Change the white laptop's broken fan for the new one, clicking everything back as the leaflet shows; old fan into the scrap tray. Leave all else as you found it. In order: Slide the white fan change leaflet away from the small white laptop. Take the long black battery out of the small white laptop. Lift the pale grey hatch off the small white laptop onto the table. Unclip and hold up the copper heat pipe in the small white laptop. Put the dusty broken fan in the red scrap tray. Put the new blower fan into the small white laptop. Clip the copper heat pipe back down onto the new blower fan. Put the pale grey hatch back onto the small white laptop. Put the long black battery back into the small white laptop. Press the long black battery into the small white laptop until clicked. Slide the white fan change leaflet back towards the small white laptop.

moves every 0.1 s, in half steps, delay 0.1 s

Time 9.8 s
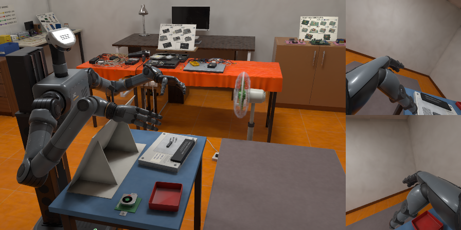C525 R477624508580553529551467420096t517487622i529606624m506607625r482607621e365666485 L498642633515546413402515491096t517513622i529394624m506393625r482393621e399665714

hold
R500496500 L500498500
R500490500e500492500 L500492500e500492500
R500482500e499482501 L500482500e500482500
R500474500e499474501 L500472500e500472500
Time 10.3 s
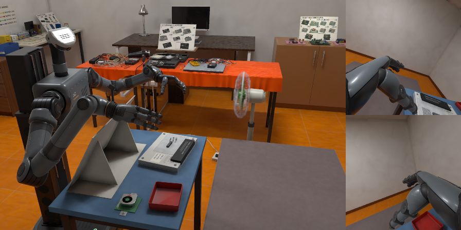C525 R477622508580553529551467420096t517487622i529606624m506607625r482607621e365665485 L498641633515546413402515491096t517513622i529394624m506393625r482393621e399665714

R499466501e499466501 L500466500e500466500
R500458500e500458500 L500460500e500460500
R500452500e503454497 L500452500e501454501
R500448500e504452496 L499448501e503452503
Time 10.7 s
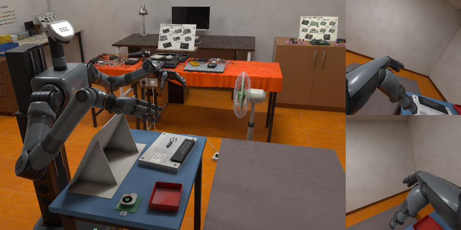C525 R477613508580553529551467421096t517487622i529606624m506607625r482607621e365655485 L498631633515546413402515491096t517513622i529394624m506393625r482393621e400654714

R499452499e503454497 L499450501e501456501
R499458499e500458500 L500456500e501458499
R500460500e500460500 L500458500e500458500
R500458500e500460500 L500460500e500460500
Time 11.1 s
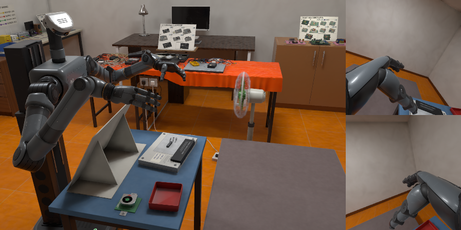C525 R477603508580553529551467420096t517487622i529606624m506607625r482607621e366646485 L498621633515546413402515491096t517513622i529394624m506393625r482393621e400645715

R500460500e500460500 L500462500e500460500
R500460500e500460500 L500460500e500460500
R500462500e500460500 L500460500e500460500
R500462500e499462501 L500460500e500462500
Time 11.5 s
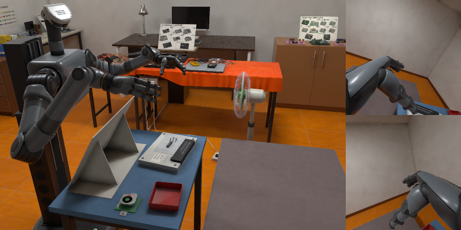C525 R477595508580553529551467421096t517487622i529606624m506607625r482607621e366639484 L498613633515546413402515491096t517513622i529394624m506393625r482393621e400638715

R500460500e500460500 L500458500e500460500
R500458500e500460500 L500460500e500460500
R500460500e499460501 L500462500e499460499
R500460500e499458501 L500460500e499458499
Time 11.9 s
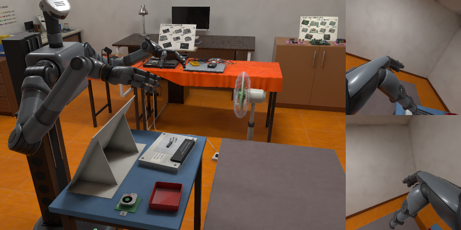C525 R477585508580553529551467420096t517487622i529606624m506607625r482607621e366628485 L498603633515546413402515491096t517513622i529394624m506393625r482393621e400627715

R499458501e497456500 L499456499e500456500
R499456501e500458500 L499456499e500456500
R500454500e501456499 L500454500e501456501
R500456500e501456499 L500456500e500458500
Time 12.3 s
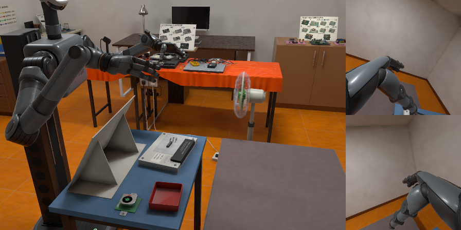C525 R477575508580553529551467421096t517487622i529606624m506607625r482607621e366618485 L498593633515546413402515491096t517513622i529394624m506393625r482393621e400617715

R500458500e500460500 L500460500e500460500
R500462500e499462501 L500462500e497462500
R499458499e500460500 L499458501e500458500
R499458499e500460500 L499458501e500460500
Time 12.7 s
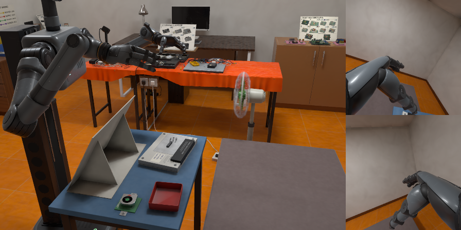C525 R477567508580553529551467420096t517487622i529606624m506607625r482607621e366612485 L498586633515546413402515491096t517513622i529394624m506393625r482393621e400611715

R500460500e500460500 L500460500e500460500
R500462500e500460500 L500460500e500460500
R500462500e499462501 L500462500e500462500
R500468500e494466503 L500468500e496464499
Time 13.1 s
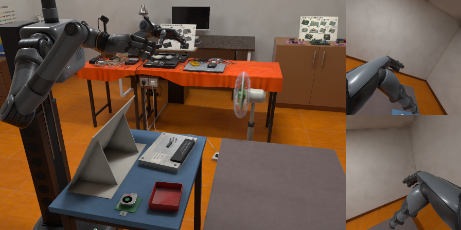C525 R477558508580553529551467420096t517487622i529606624m506607625r482607621e366603485 L498577633515546413402515491096t517513622i529394624m506393625r482393621e400602715

R500478500e493472504 L500478500e494470497
R500486500e494484503 L500486500e496484499
hold
hold
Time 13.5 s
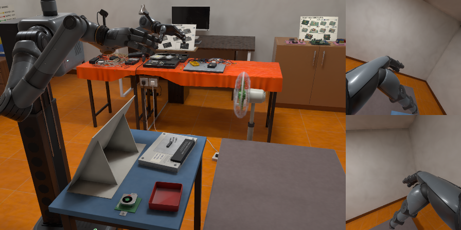C525 R476554508580553529551467421096t517487622i529606623m506607625r482607621e365597485 L497572633515546413402515491096t517513622i529394624m506393625r482393621e399596714

hold
hold
hold
B499500501
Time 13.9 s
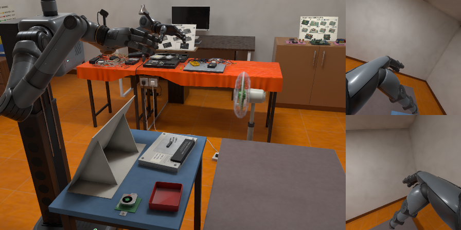C525 R477554508580553529551467420096t517487622i529606623m506607625r482607621e365597485 L498573633515546413402515491096t517513622i529394624m506393625r482393621e399596714

B496500508
B491500520
R497498503 L497498503 B486500534
R495496506 B480499546
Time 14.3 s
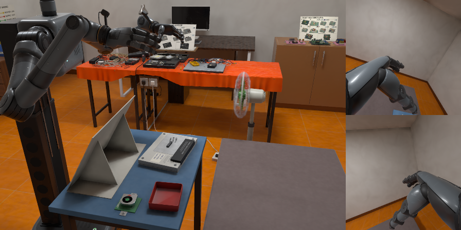C525 R478555513578553532554468422096t517487622i529606623m506607625r482607621e366597486 L494573638518546413402515488096t517513622i529394624m506393625r482393621e395596716

L493498507 B475499557
R496496504 B471498565
B468498570
B466498574
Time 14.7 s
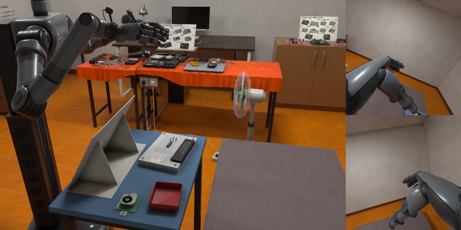C525 R480554542570553548569467435096t517487622i529606623m506607625r482607621e377597492 L470573668535546419407515468096t517513622i529394623m506393625r482393621e355596723

R499500499 B465498575
B466497575
B467498572
B470498565
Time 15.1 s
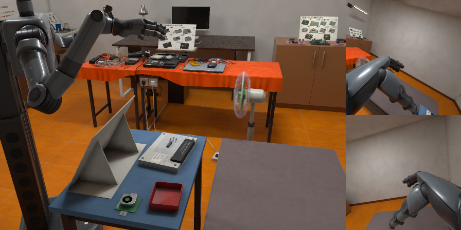C525 R476554573557553562582467452096t517487622i529606623m506607625r482607621e387597501 L437573693553546429416515447096t517513622i529394623m506393625r482393621e313596720

B474498556
B478499547
B483499534
R503502497 L506500497 B489499522
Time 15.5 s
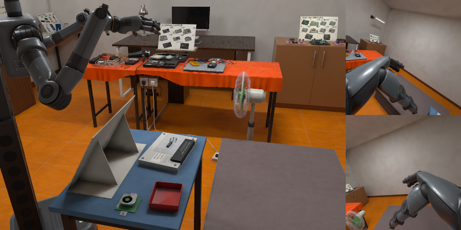C525 R469554592548553570588467465096t517487622i529606623m506607625r482607621e392597507 L413572705563546437425515436096t517513622i529394624m506393625r482393621e286596714

B495499511
R506502497 L506502500 B499500498
B502499487
B503499477
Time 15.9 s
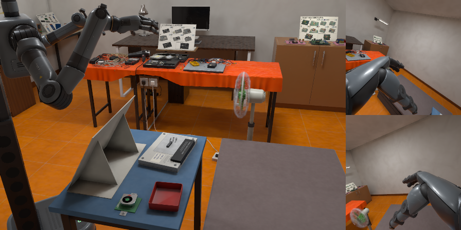C525 R468554592547553571588467466096t517487622i529606623m506607625r482607621e392597508 L411573705564546438426515435096t517513622i529394624m506393625r482393621e283596713

L503498497 B504499468
L501498496 B504499459
R498498496 B505499451
B506499443
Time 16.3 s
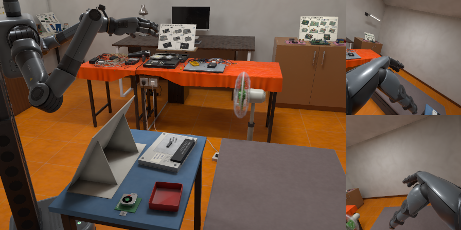C525 R468554573556553564583467455096t517487622i529606623m506607625r482607621e381597499 L427572692555546431418515445096t517513622i529394624m506393625r482393621e301596716

L503500497 B506499437
R501502499 B507499431
B508499427
B508499424
